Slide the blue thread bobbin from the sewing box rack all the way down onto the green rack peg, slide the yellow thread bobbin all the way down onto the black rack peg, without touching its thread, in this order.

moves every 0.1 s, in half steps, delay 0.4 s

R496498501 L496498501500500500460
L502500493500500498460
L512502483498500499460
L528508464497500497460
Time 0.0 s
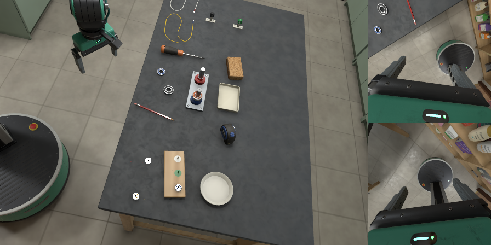C560 R374671333500600501424500435110e327635255 L459686407501600500424500435110e440577482

L544514444495500495467
L544516444
L529510460
L518504473498500499500
L513502476497500497500
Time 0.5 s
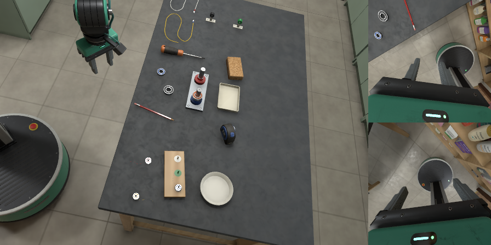C560 R374671333499600501424500435110e328635255 L463687402502600498424501435036e444582481

L513504476
L518504479499502496500
R500500500 L520504481e499664504
L522506474498500499500e492694492
L529510460497500497500e499670461
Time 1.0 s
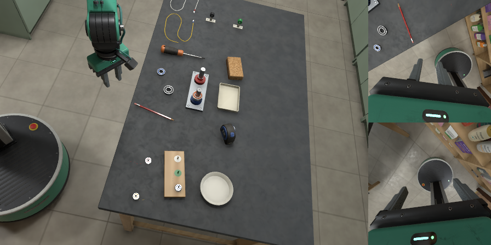C560 R374671333499600501424500435110e328635255 L471690392504600496424500435034e452603481

L537514450497500497500e508622440
L544514438497500497500
L554518425497500495500
L560520417494500493500
L566522416494500493500
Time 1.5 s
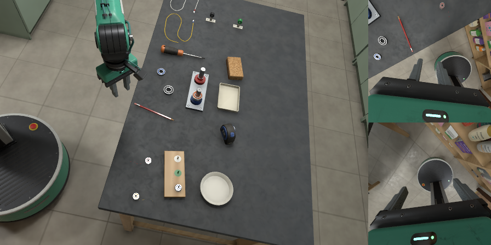C560 R374671334499600501424500435110e328635255 L479692384505600494424500435034e452641478

L566524418495500495500
R496498501 L566526418495500495500
L566528418494500493500
L565528418494500493500
L565532418494500493500
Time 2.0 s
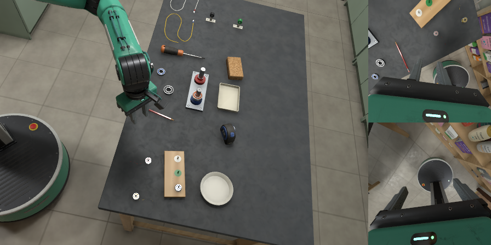C560 R374671333499600501424500435110e328635255 L495698363508599490424500435034e456662456

L565536420494500493500
L564540425494500491500e499512402
L559544430494500491500
L549548441494500493500
L537546456494498493500
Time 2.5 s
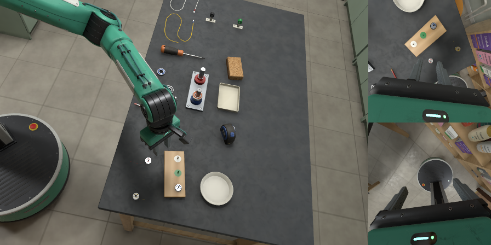C560 R374671333499600501424500435110e328635255 L515709338511598486424499435034e459670424

L524542472494498493500
L514530488
L506518499497500497500
hold
hold
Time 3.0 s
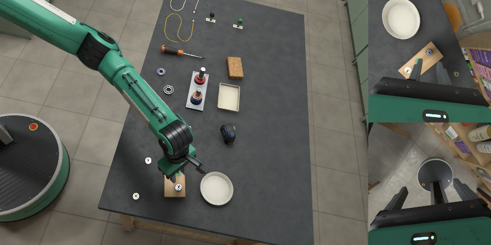C560 R374671333499600501424500435110e328635255 L526721323516597481424500435034e458671406

L498498500
hold
L498500500
L500508498
L499524494
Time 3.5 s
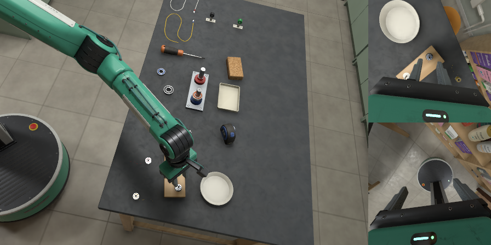C560 R374671333499600501424500435110e328635255 L527724323517597480424500435034e457672405

L501542494
L501552496
L500548498500500498500
L498540500
L496528501
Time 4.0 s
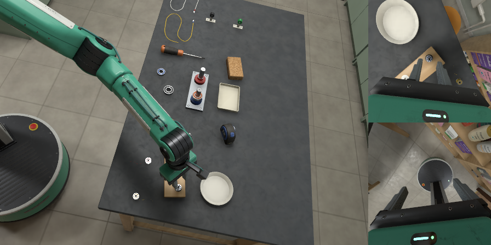C560 R374671333499600501424500435110e328635255 L528729322517597480424500435034e456672404

L496516501
L496504501
hold
hold
hold
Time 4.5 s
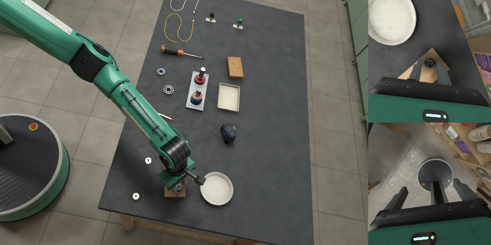C560 R374671333499600501424500435110e328635255 L528740321517596480424500435034e454674399

hold
hold
L496494501
L494494501
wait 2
L496496501500500500483
hold
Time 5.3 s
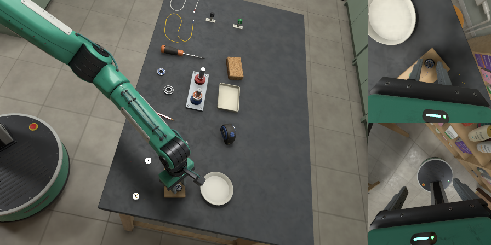C560 R374671333499600501424500435110e328635255 L528740321517596480424500435034e454675399

hold
L498496500
hold
L496488501500500500496
L496478501
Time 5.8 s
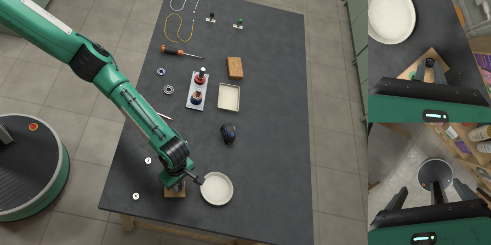C560 R374671333499600501424500435110e328635255 L528740321517596480424500435020e454675400

L496466501
L496456501
L497458511
L496466528
L496478542
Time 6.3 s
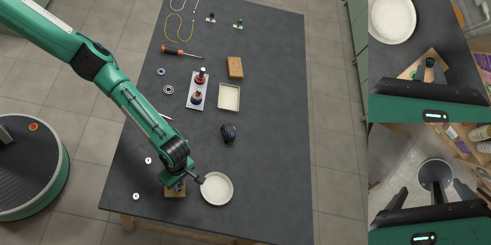C560 R374671333499600501424500435110e328635255 L528737321517596480424500435019e454674401

L496490550
L497502546
L497510538
L497510523
L497510511
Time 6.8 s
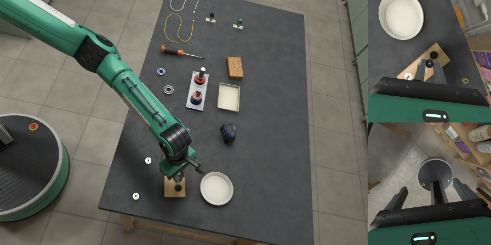C560 R374671333499600501424500435110e328635255 L528730328517596480424500435019e456674408

L497506503
hold
hold
hold
L498498500
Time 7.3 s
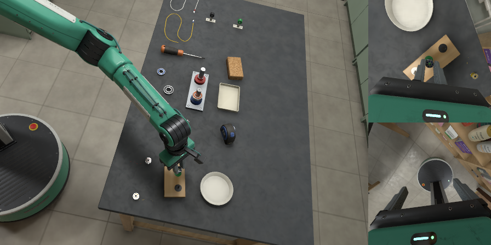C560 R374671333499600501424500435110e328635255 L528733335517596480424500435019e456676416

L498500500
L498504500
L498508500
L496512501
L496514501
L498518500
L498520500
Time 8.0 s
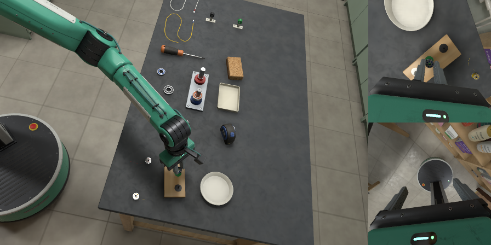C560 R374671333499600501424500435110e328635255 L528734335517596480424500435019e455676416

L498516500
L496510501
L496504501
hold
hold
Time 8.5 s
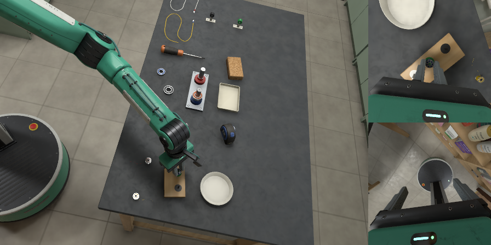C560 R374671333499600501424500435110e328635255 L528739335517596480424500435019e454678414

hold
L498498500500500500514
hold
hold
L496496499
hold
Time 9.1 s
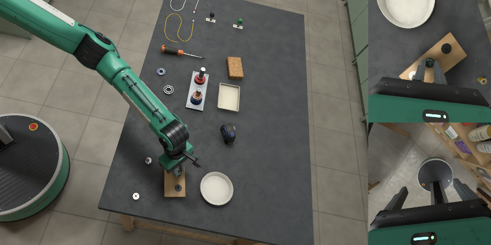C560 R374671333499600501424500435110e328635255 L528741335517596480424500435019e454678414

hold
hold
L498474500
L496452499e512482507
L482448492
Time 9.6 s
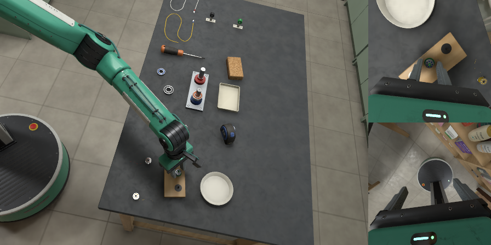C560 R374671333499600501424500435110e328635255 L528741335517596480424500435033e454678414

L465462484
L443478471
L429490462
L416496452
L410498450
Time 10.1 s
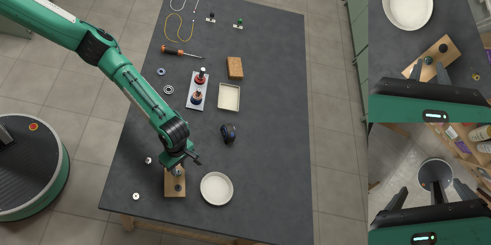C560 R374671333499600501424500435110e328635255 L527733334517596480424500435033e456676416

L412498451
L422500457
L434504465
L448506474
L467510483
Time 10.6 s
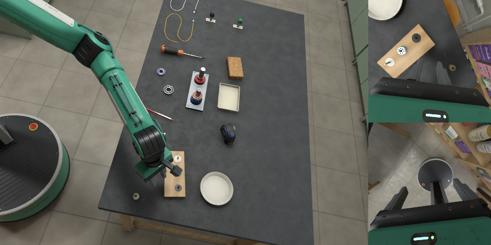C560 R374671333499600501424500435110e328635255 L508731323518596480424500435033e452681416

L484512492
hold
L496500499
hold
hold
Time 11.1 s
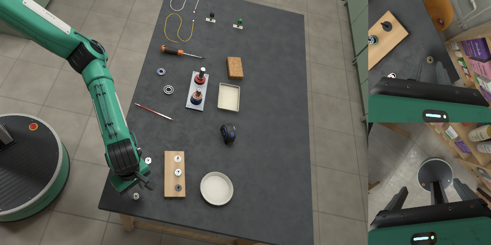C560 R374671333499600501424500435110e328635255 L492733315518596480424500435033e448685413

L498508500
L498522500
L498534500500500502500
L498538500
L498532500
L498522500
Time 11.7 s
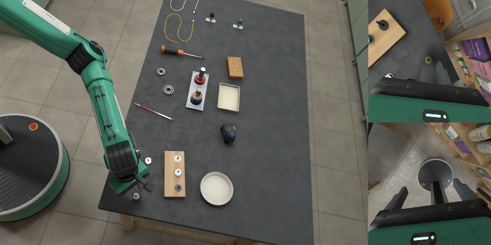C560 R374671333499600501424500435110e328635255 L492735314517596480424500435033e447686412

L498508500
hold
L498496500
hold
L498498500500500500483
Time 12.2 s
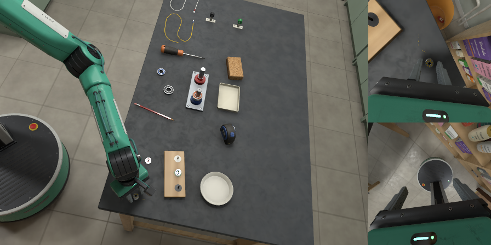C560 R374671333499600501424500435110e328635255 L492744314516597480424500435033e445688411

hold
hold
hold
L498494500
L498484500500500498496
L498472500
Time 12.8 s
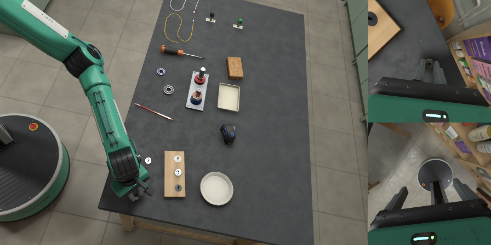C560 R374671333499600501424500435110e328635255 L492744314516597480424500435019e445688411

L496460501500500500500
L502450501
L524446506
L548448511
L574466515
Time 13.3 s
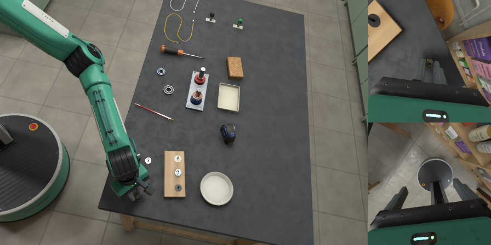C560 R374671333499600501424500435110e328635255 L492742314517596480424500435019e445688412

L589486517
L589496517
L578496516
L567498514
L557500513
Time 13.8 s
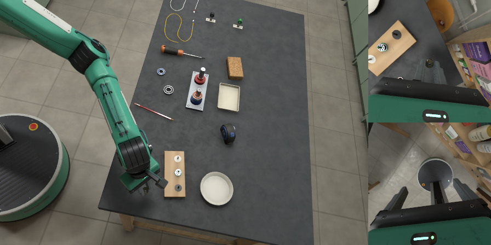C560 R374671333499600501424500435110e328635255 L502730316516597480424499435019e450682411

L544504510
L531508507
L515510504
L505508503
hold
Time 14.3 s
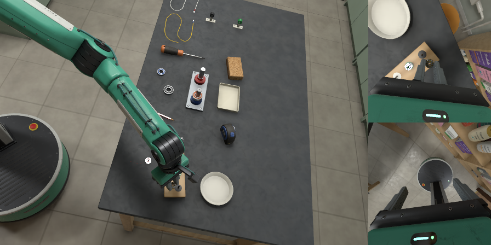C560 R374671333499600501424500435110e328635255 L523730320516597480424499435019e455675404

hold
hold
L496500501
L496502501
L496506501
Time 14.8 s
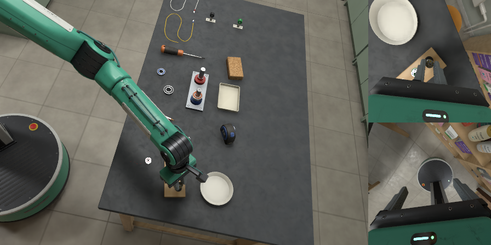C560 R374671333499600501424500435110e328635255 L528733321516597480424499435019e455673401

L496508501
L496512501
L496514501
L496516499
L498518499
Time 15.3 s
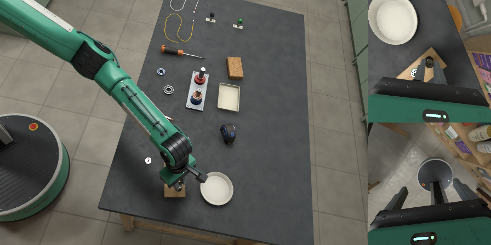C560 R374671333499600501424500435110e328635255 L528734321516597480424499435019e455673401

L498516500
L498510500
hold
L496498501
hold
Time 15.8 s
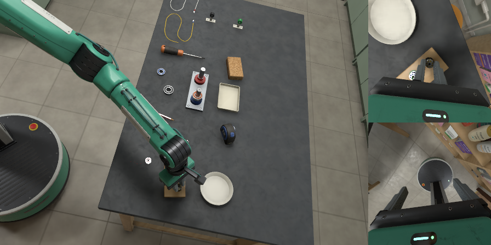C560 R374671333499600501424500435110e328635255 L528739321516597480424499435019e454674399

hold
L496498501500500500515
hold
hold
hold
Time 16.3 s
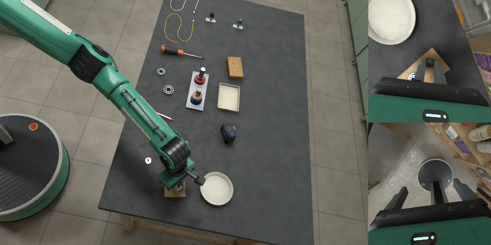C560 R374671333499600501424500435110e328635255 L528741321516597480424500435019e453675398

hold
hold
L496492501
L496482501
L498466500
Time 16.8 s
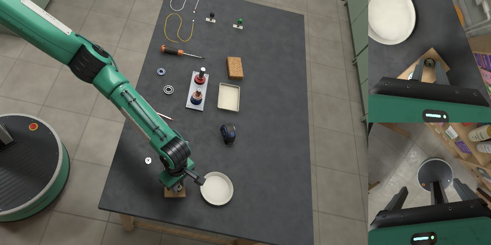C560 R374671333499600501424500435110e328635255 L528741321516597480424499435034e453675398

L498446500e515482509
L496430501
L497420503
L496426501
L496444501
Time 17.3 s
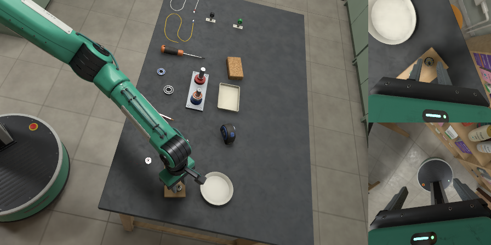C560 R374671333499600501424500435110e328635255 L528736321516597480424499435034e454674400

L498466500
L498484499
L496494499
hold
hold
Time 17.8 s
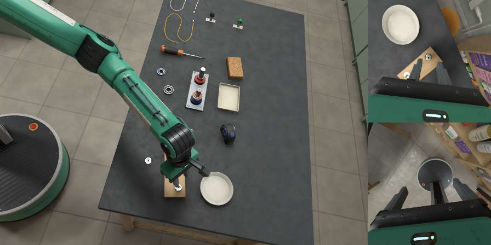C560 R374671333499600501424500435110e328635255 L528719322517597480424500435034e458670404

hold
hold
hold
hold
hold
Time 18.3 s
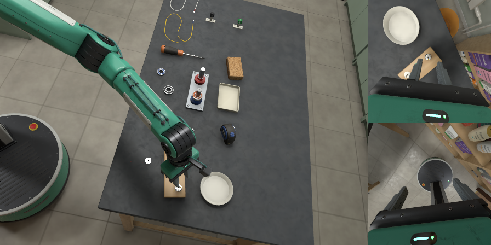C560 R374671333499600501424500435110e328635255 L528718321516597480424499435034e458669404

hold
hold
hold
hold
hold
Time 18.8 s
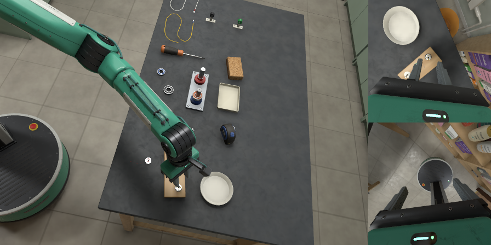C560 R374671333499600501424500435110e328635255 L528718321516597480424499435034e458669404

hold
hold
hold
hold
hold
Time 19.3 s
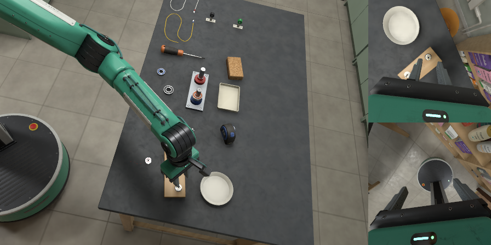C560 R374671333499600501424500435110e328635255 L528718321516597480424499435034e458669404

done
